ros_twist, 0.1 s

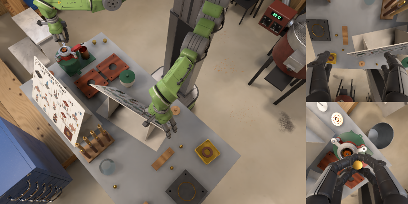R 517 -407 212, -1 0 -100, -68 -73 0, 0, tips 19 -3 145, 18 6 146, -18 6 145, -18 -3 146. L 503 331 313, 0 0 -100, 0 -100 0, 126, tips 18 74 147, 18 -74 147, -18 -74 147, -18 74 147. Base. Camera 764 528 1188, -32 -29 -90, -71 70 3

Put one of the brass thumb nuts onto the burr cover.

right_twist: {linear: {x: 0.164, y: 0.032, z: 0.018}, angular: {x: -0.03, y: 0.03, z: 2.04}}
right_gripper: {position: 0.000}
right_thumb: {thumb_x: 0.000, thumb_y: 0.000, thumb_z: 0.000}
right_index: {index_x: 0.000, index_y: 0.000, index_z: 0.000}
right_middle: {middle_x: 0.000, middle_y: 0.000, middle_z: 0.000}
right_ring: {ring_x: 0.000, ring_y: 0.000, ring_z: 0.000}
left_twist: {linear: {x: 0.000, y: 0.000, z: 0.000}, angular: {x: 0.00, y: 0.00, z: 0.00}}
left_gripper: {position: 0.126}
left_thumb: {thumb_x: 0.000, thumb_y: 0.000, thumb_z: 0.000}
left_index: {index_x: 0.000, index_y: 0.000, index_z: 0.000}
left_middle: {middle_x: 0.000, middle_y: 0.000, middle_z: 0.000}
left_ring: {ring_x: 0.000, ring_y: 0.000, ring_z: 0.000}
cmd_vel: {linear: {x: 0.000, y: 0.000}, angular: {z: 0.00}}
